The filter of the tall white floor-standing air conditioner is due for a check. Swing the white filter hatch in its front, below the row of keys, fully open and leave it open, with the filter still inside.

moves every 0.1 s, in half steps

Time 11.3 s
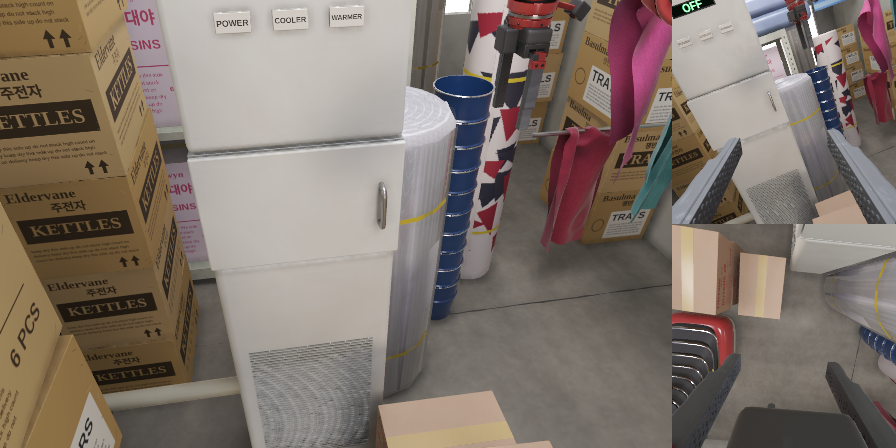C536 R568583443500600500485500599080e588520399 L536595294499507600597524499080e581567229

R502498499 L506496501
R503500501 L506498501
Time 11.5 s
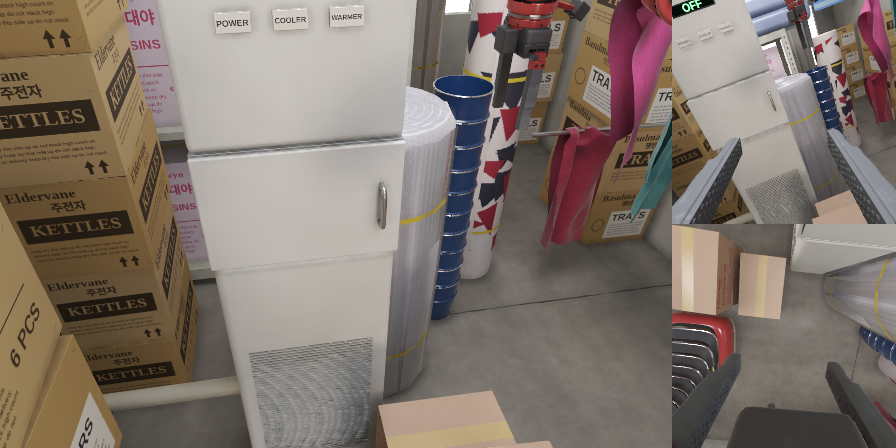C536 R568583443500600500485500599080e588520399 L536595294499507600597524499080e581567229

R504508499e497512499 L504508499e501520502
R504520499e497524499 L504520499e501534502
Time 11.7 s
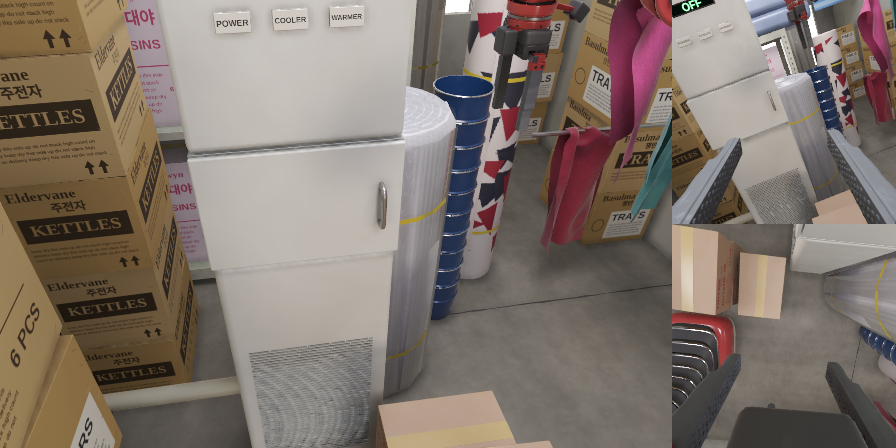C536 R568584443500600500485500599080e588521399 L536596294499507600597524499080e581567229

R503534498e497538499 L506534501e501546502
R502546499e497548499 L504544499e503562505
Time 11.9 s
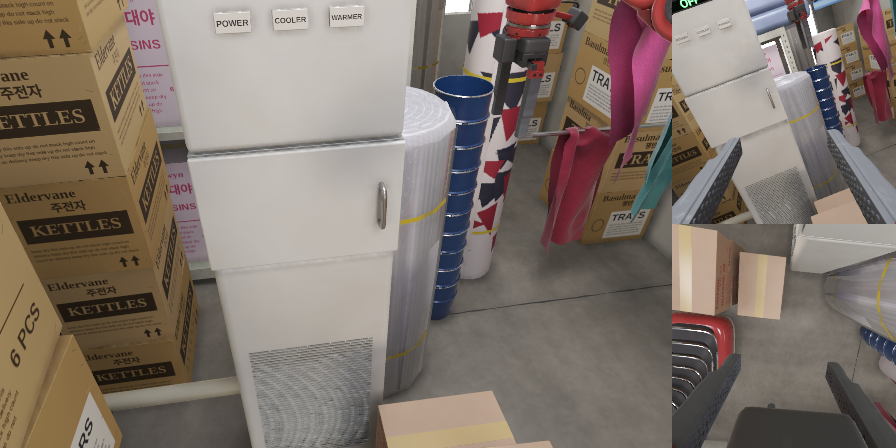C536 R568587443500600500485500599080e588524399 L536599294499507600597524499080e581570229

R502560499e499556498 L504558499e508588509
R503562501e499560498 L506562501e510594510
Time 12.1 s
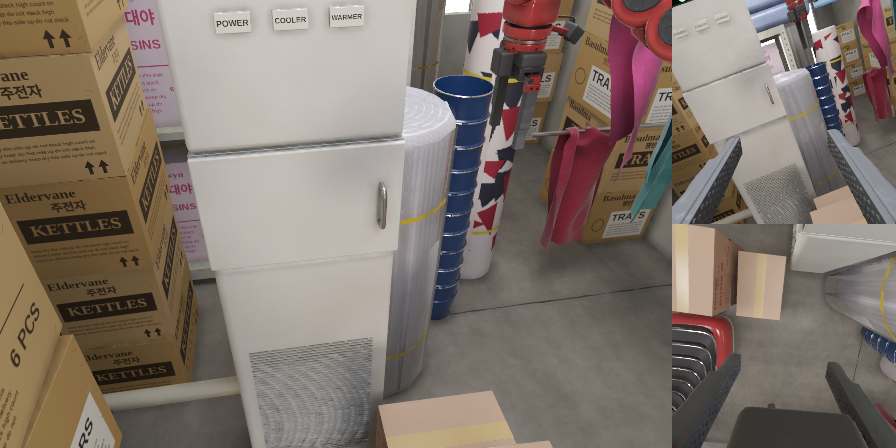C536 R568593443500600500485500599080e588529399 L536604294499507600597524499080e581576229

R502558499e499556498 L507558503e507582507
R503550498e497554499 L506550501e502562503
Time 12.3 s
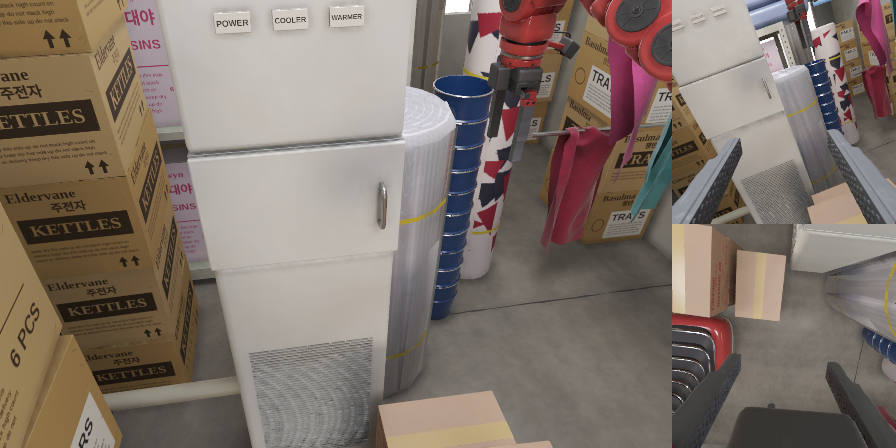C536 R568598443500600500485500599080e588534399 L536610294499507600597524499080e582584230

R503548498e497552499 L506546501e500552500
R504548499e497554499 L506548498e500554500
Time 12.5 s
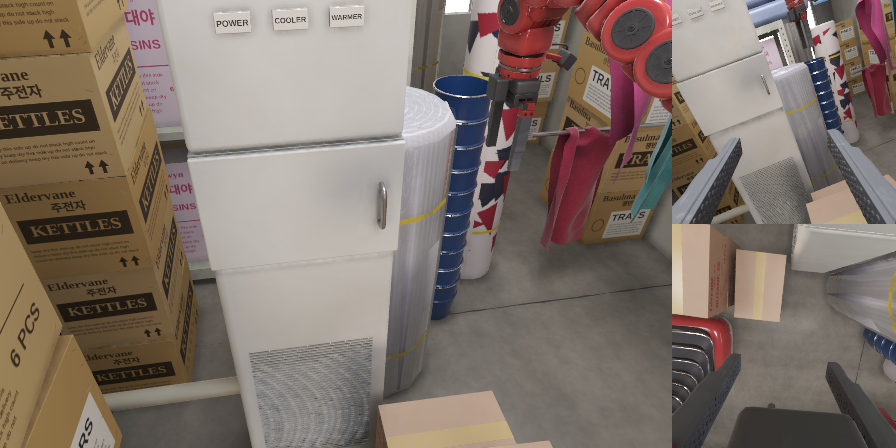C536 R568603443500600500485500599080e588538399 L536614294499507600597524499080e582589230

R502550499e497554499 L507548500e500554500
R502548499e497552499 L506548501e500552500
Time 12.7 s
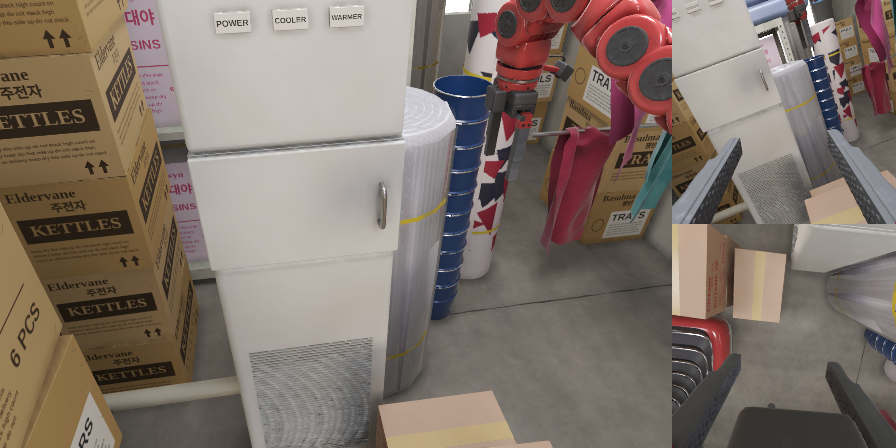C536 R568607443500600500485500599080e588543399 L536619294499507600597524499080e582593230

R502552499e497552499 L506550501e501558502
R502552499e498554501 L506550501e501556502
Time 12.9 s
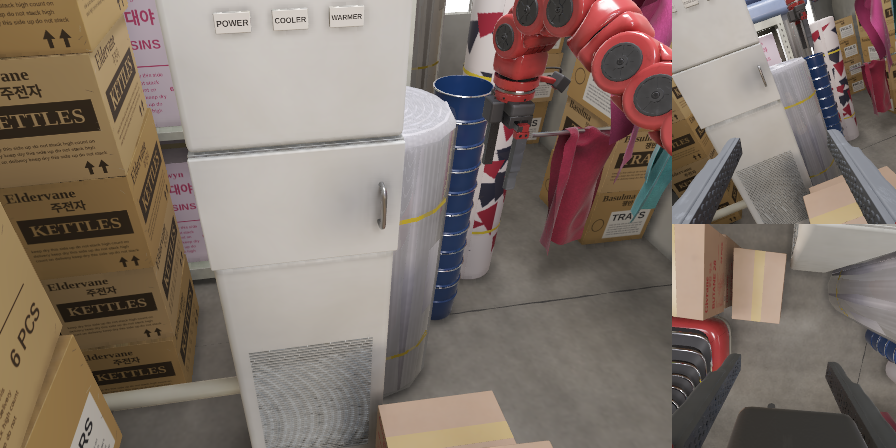C536 R568612443500600500485500599080e588548399 L536624294499507600597524499080e582598230

R503554501e498556501 L507552500e502562503
R503550501e497554499 L506548501e499556503
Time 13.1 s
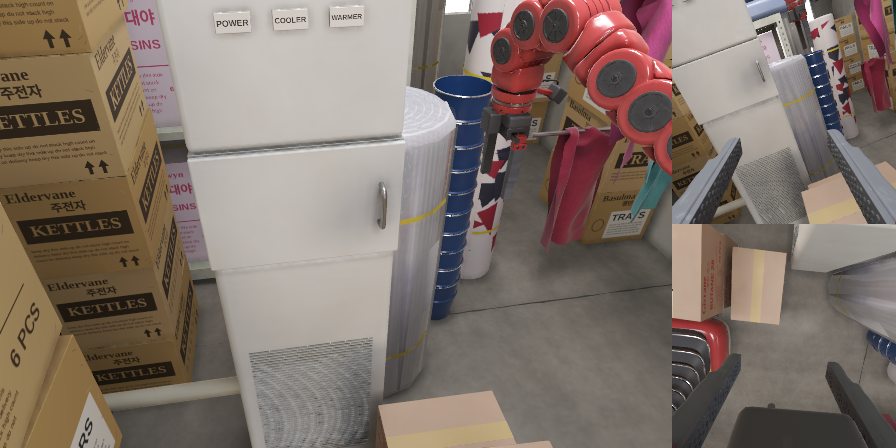C536 R568617443500600500485500599080e588552399 L536629294499507600597524499080e582603230

R503550501e497552499 L506548501e501556502
R502550499e497552499 L506548501e501556502
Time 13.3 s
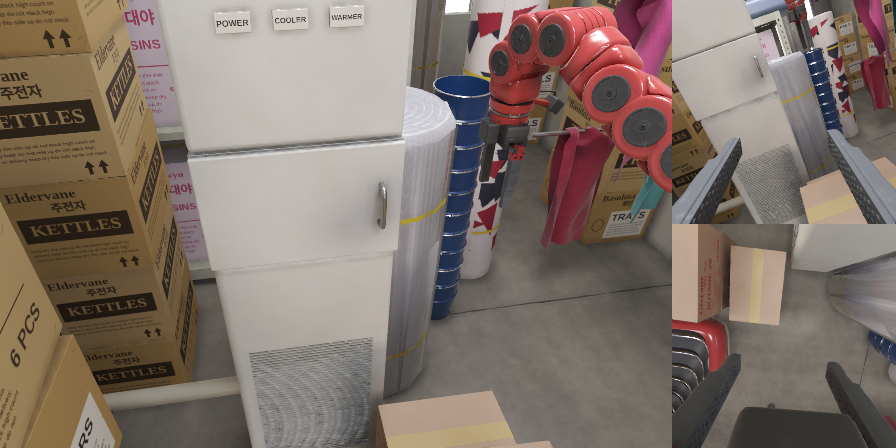C536 R568621443500600500485500599080e588557399 L536633294499507600597524499080e582607230

R503548498e497552499 L504548499e500552500
R503546498e497552499 L504546499e497546499
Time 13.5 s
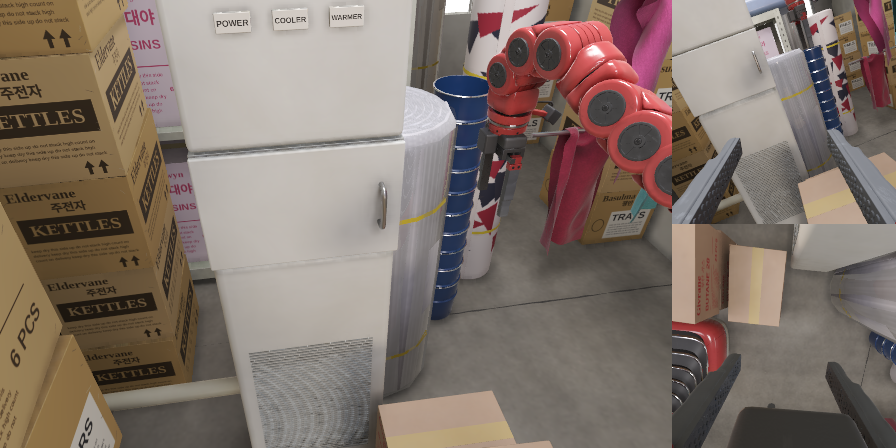C536 R568626443500600500485500599080e588562399 L536638294499507600597524499080e582612230

R502540499e497550499 L506540501e492528496
R502532499e496540501 L506530501e494520495
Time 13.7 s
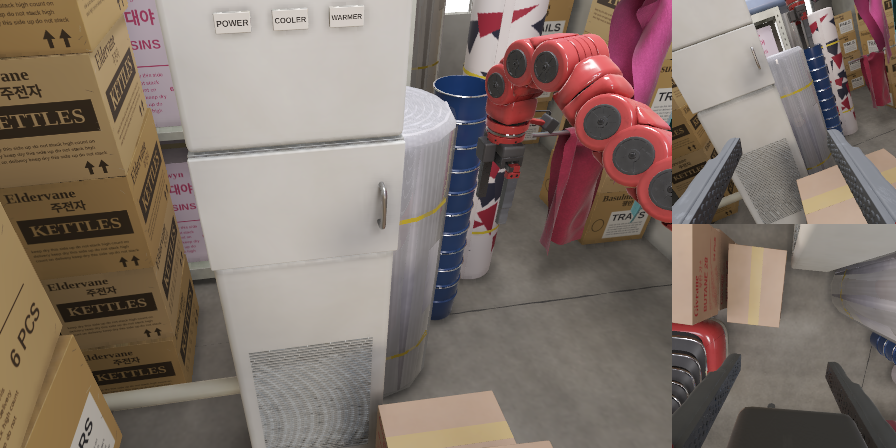C536 R568630443500600500485500599080e588566399 L536641294499507600597524499080e581615229

R503518501 L507518500e496516498
hold
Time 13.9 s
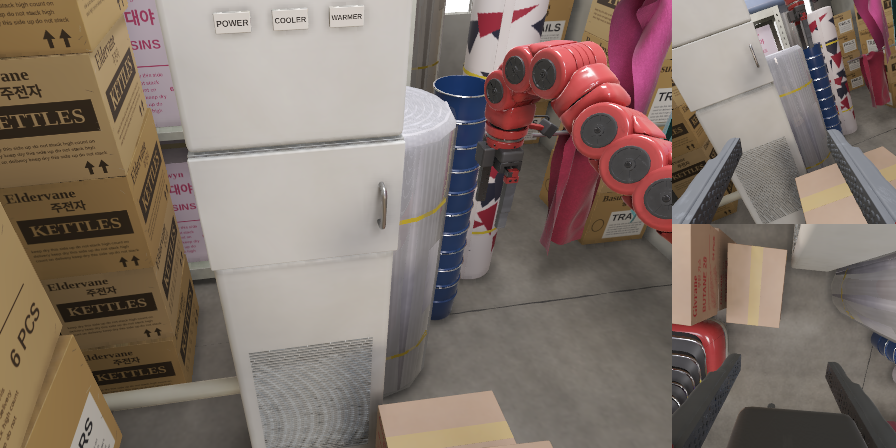C536 R568631443500600500485500599080e587569399 L536643294499507600597524499080e581615229

R503500501 L504498499
hold
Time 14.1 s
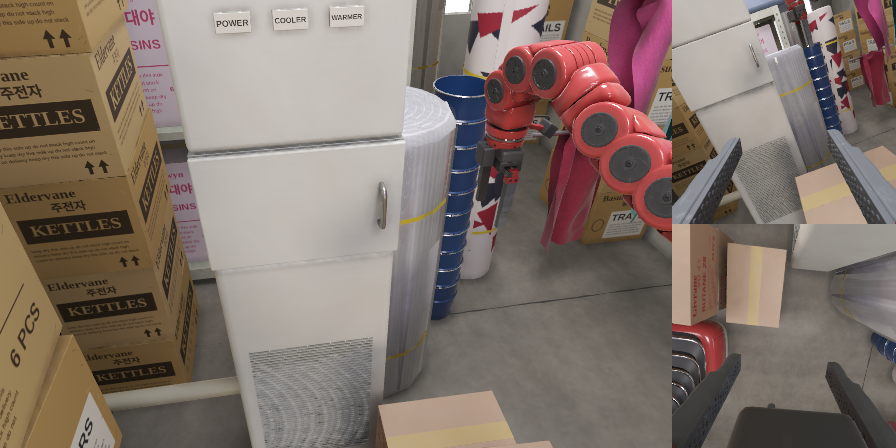C536 R568631443500600500485500599080e588569399 L536643294499507600597524499080e581615229

hold
hold
R495498496501506502500
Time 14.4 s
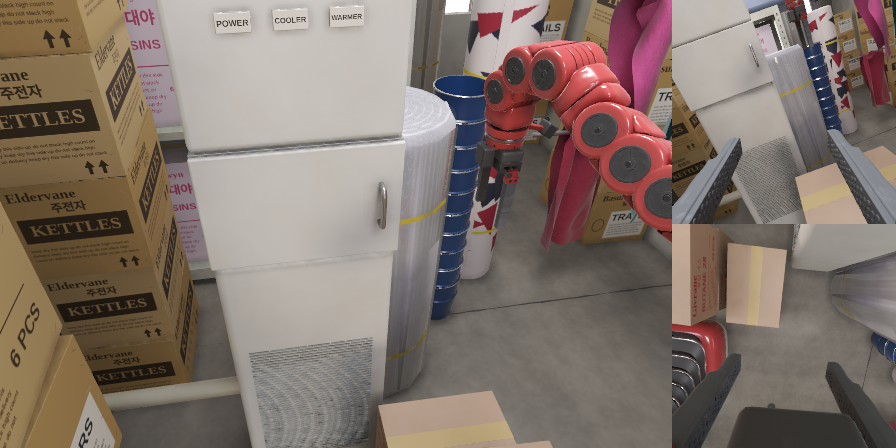C536 R568631443500600500485500599080e588569399 L536643294499507600597524499080e581615229

R484498491504512502497
R468496486508520504500e483514475
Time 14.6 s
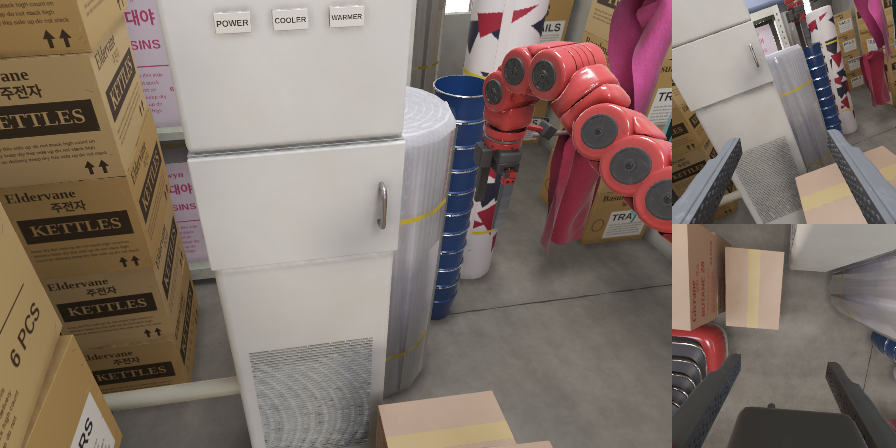C536 R567631443500600500488500599080e587569398 L536643294499507600597524499080e581615229

R456496482511526505500e476518468
R445496477512534506497e473524465
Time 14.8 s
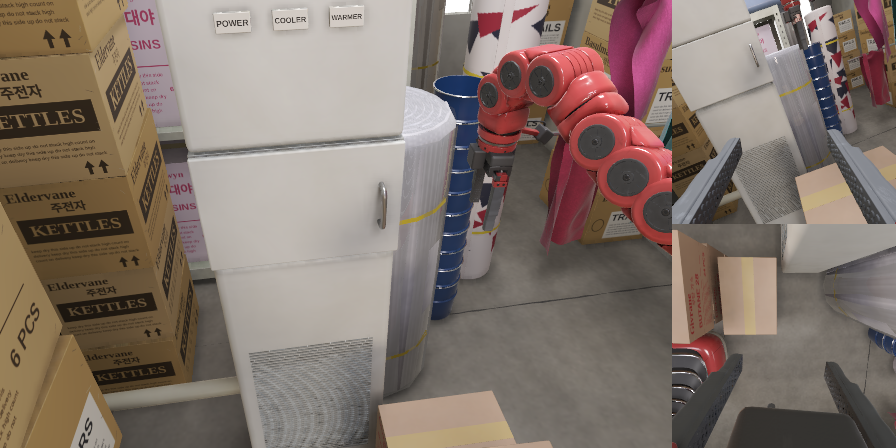C536 R562631441498600505498495600074e586571396 L536643294499507600597524499080e581615229

R440498473513538508494e473524460
R440498469511540509500e475522457 Le501510502
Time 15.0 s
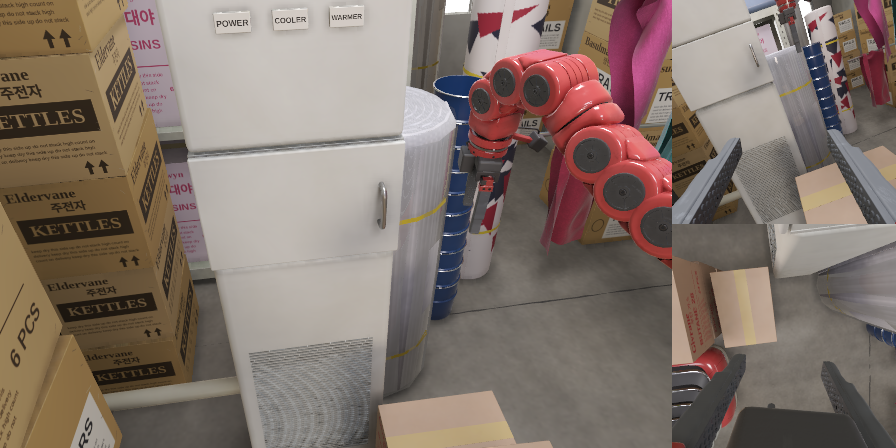C536 R557631438497600509510492599071e584573392 L536643294499507600597524499080e581615229

R438496467512540511497
R440494466512540514500
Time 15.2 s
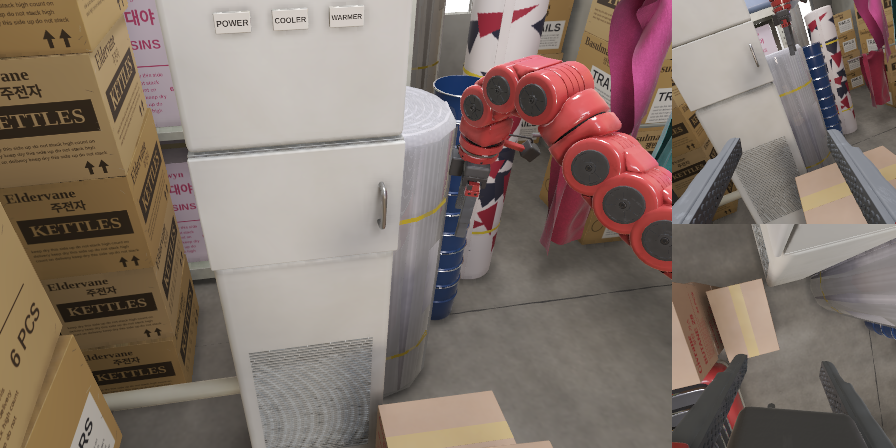C536 R551631436495599513522489597068e582574389 L536643294499507600597524499080e581615229

R442492465510542515497
R446490464509542516500
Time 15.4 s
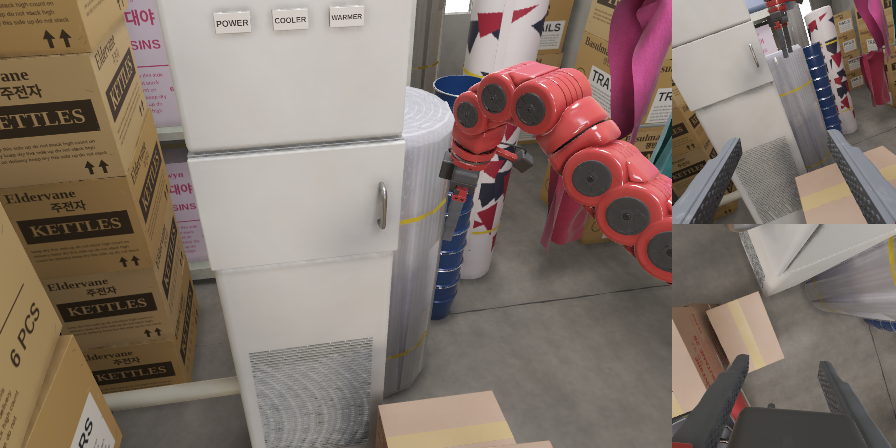C536 R547631433493599515531487594065e580575384 L536643294499507600597524499080e581615229

R448488463509540516497
R451488464510540518500
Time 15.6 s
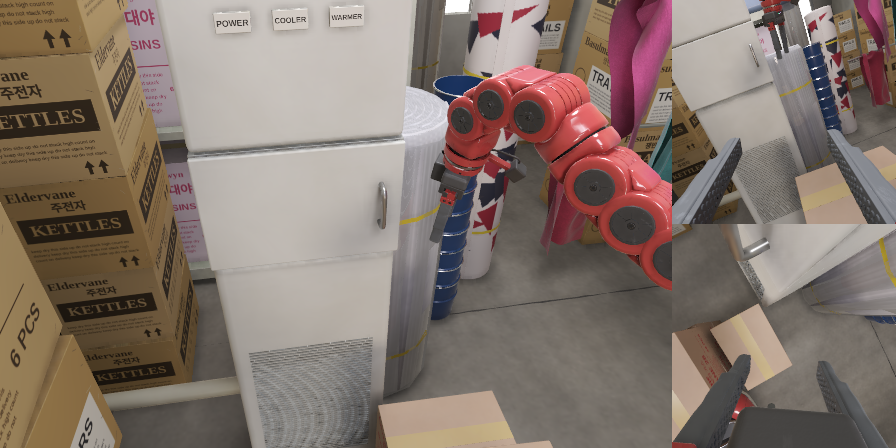C536 R542630430491598519544487589062e579575380 L536643294499507600597524499080e581615229

R452486462508540519496
R454484461508540519500
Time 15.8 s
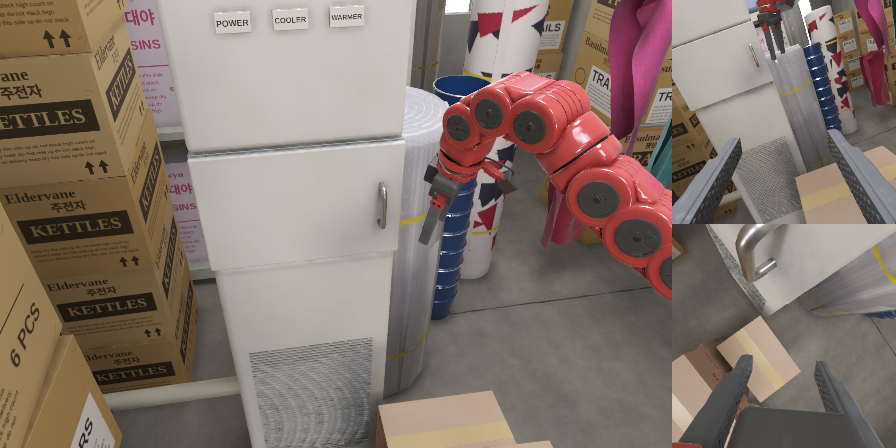C536 R537628426488596524557487581058e578576376 L536643294499507600597524499080e581615229

R457482462506538520496
R459482462508538522500
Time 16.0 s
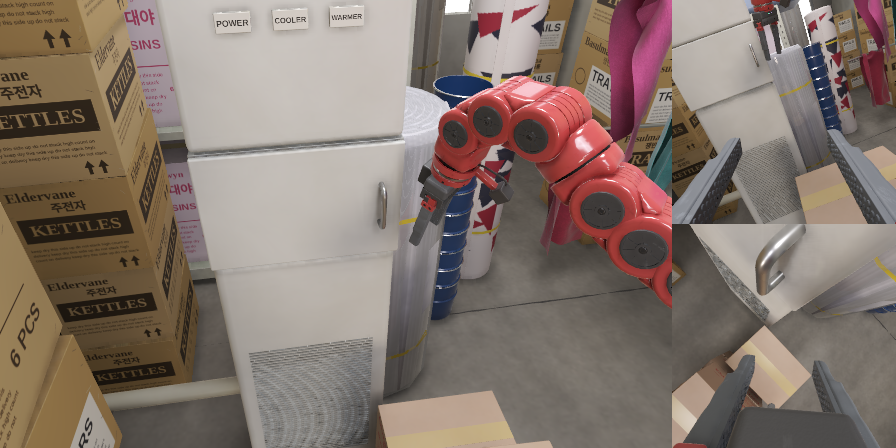C536 R533627423485595527567489573054e577576372 L536643294499507600597524499080e581615229

R461480464509538523495e494522456
R463480467509536523500e497530463
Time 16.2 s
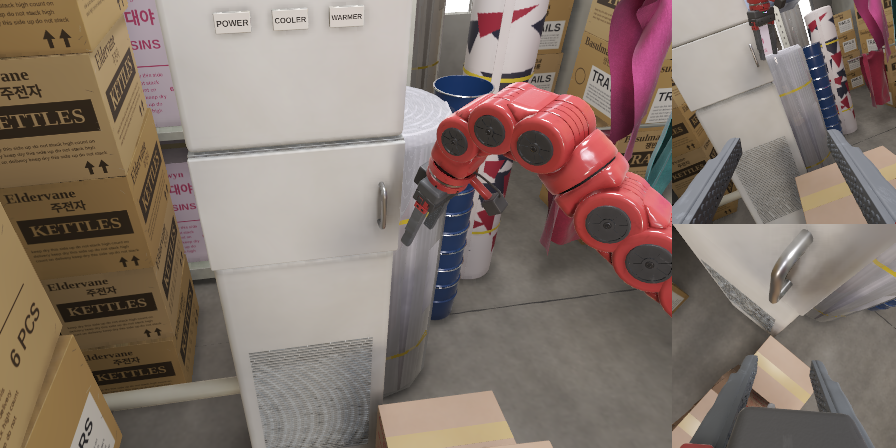C536 R529626419482593532576493565049e576578368 L536643294499507600597524499080e581615229

R464482476507534524494e494534477
R466486499506526520500
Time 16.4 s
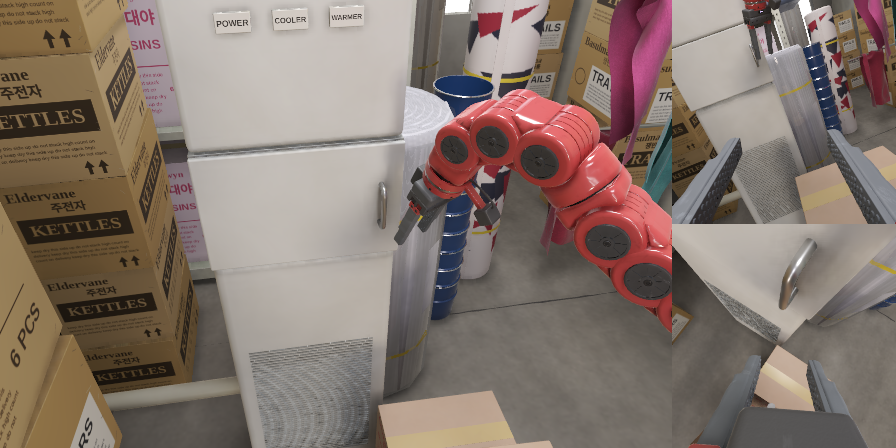C536 R526624417479591536582497557043e576581365 L536643294499507600597524499080e581615229

R464492522504518517496
R466500543
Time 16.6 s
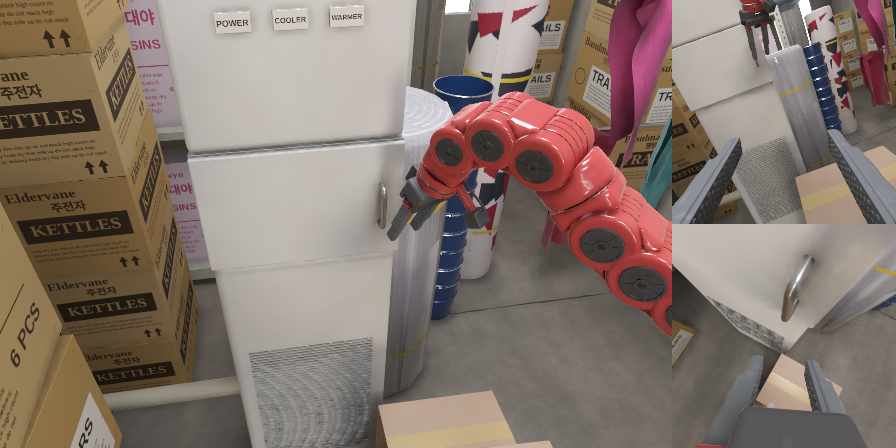C536 R523623420477589538585500552039e575582365 L536643294499507600597524499080e581615229

R469504550499502503496
R475506551
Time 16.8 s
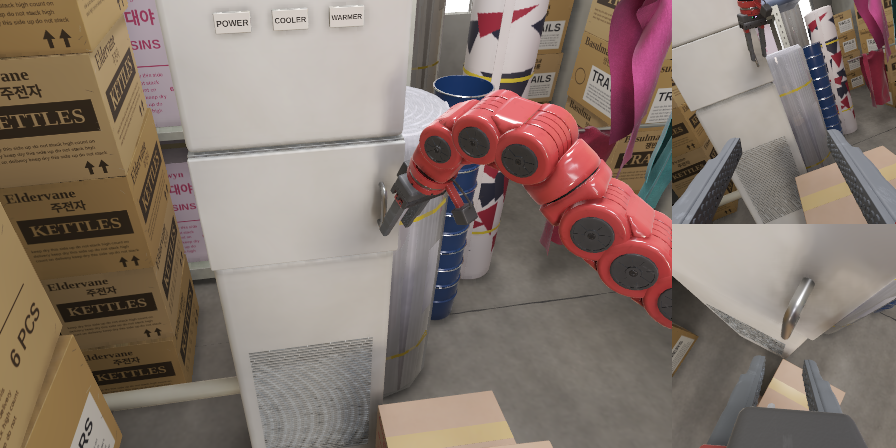C536 R520625424477590538586500552035e573580368 L536643294499507600597524499080e581615229

R474500547
R480498538501498502500
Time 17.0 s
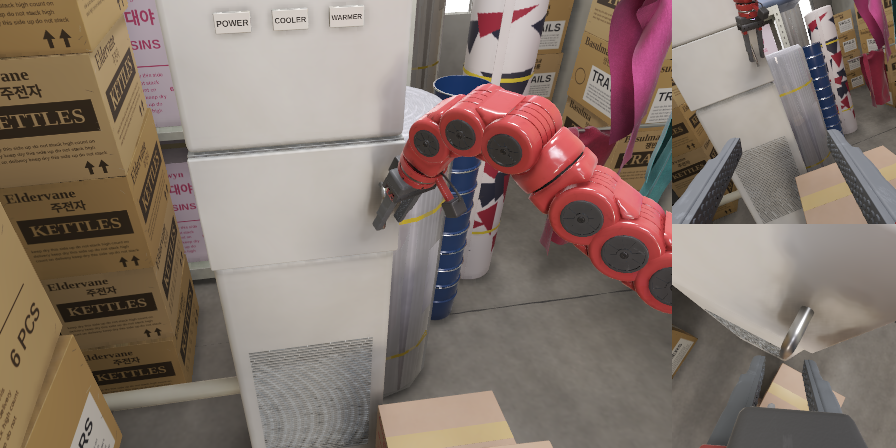C536 R517625428477590538586500552035e571578372 L536643294499507600597524499080e581615229

R484498530e486494529
R491496518
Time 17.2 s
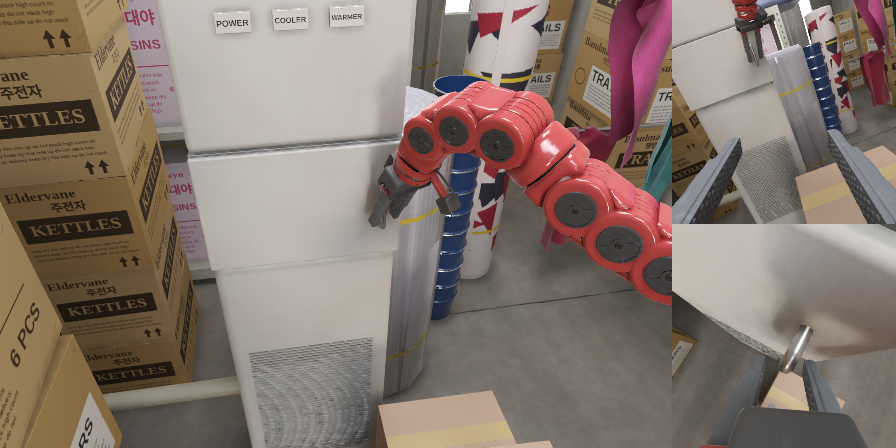C536 R516625431477589538585500552035e569577374 L536643294499507600597524499080e581615229

R497498509501500502497
R501498502500500500497
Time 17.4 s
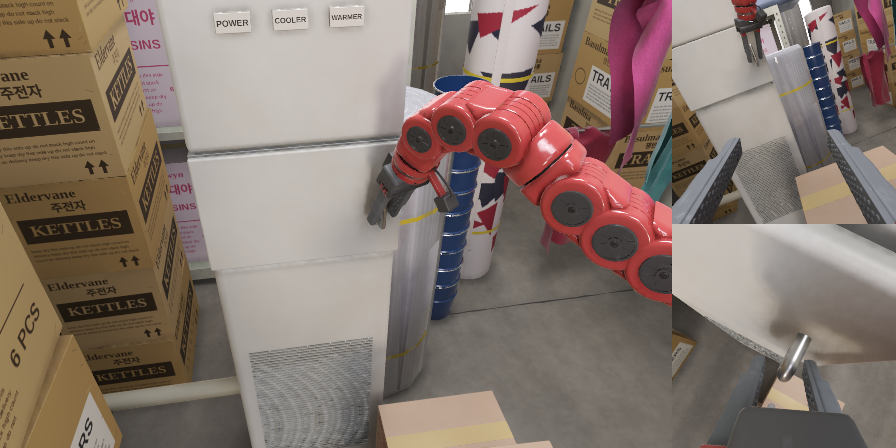C536 R516625431477589538585500552032e569577375 L536643294499507600597524499080e581615229

hold
R502498499500500500468
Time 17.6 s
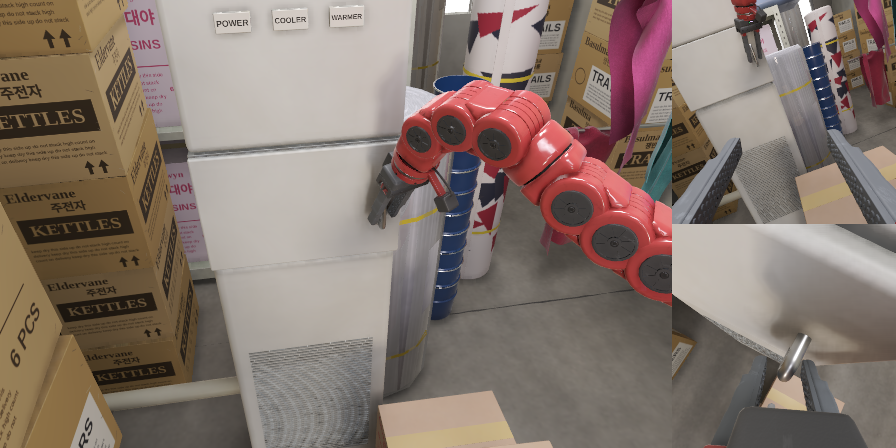C536 R516625431477589538585500552025e569577375 L536643294499507600597524499080e581615229

R502498499
hold
